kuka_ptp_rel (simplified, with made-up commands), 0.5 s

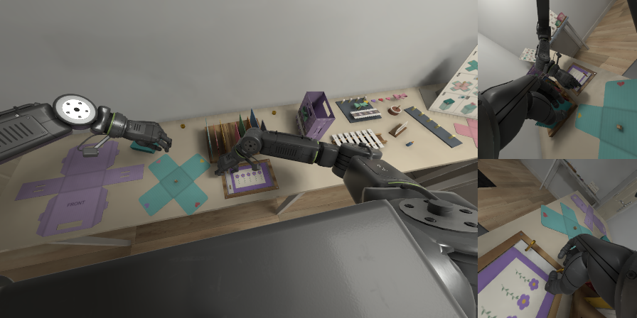R joints 43 36 -72 103 73 -55 -37, 394 -24 826, -2 0 -100, -4 100 1, 16, tips 14 19 90, 14 60 92, 5 36 62, -8 34 52, -18 33 47. L joints 93 64 -104 111 126 -50 -72, 440 165 1004, 10 -14 -98, 16 98 -13, 11, tips 12 -27 105, 20 -51 106, 5 -51 105, -8 -34 55, -18 -33 50. Torso joints 768. Base. Head -12 60. Camera 119 -13 1421, 49 -10 -87, -20 -98 0

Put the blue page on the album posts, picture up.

R: PTP_REL {A1 1.17, A2 0.58, A3 0.67, A4 2.30, A5 0.25, A6 -1.59, A7 2.00}
R: GRIP(16.8)
R: SET_ring({ring_x 0.0, ring_y -0.3, ring_z 1.4})
R: SET_little({little_x 0.5, little_y 0.2, little_z 1.9})
L: GRIP(11.0)
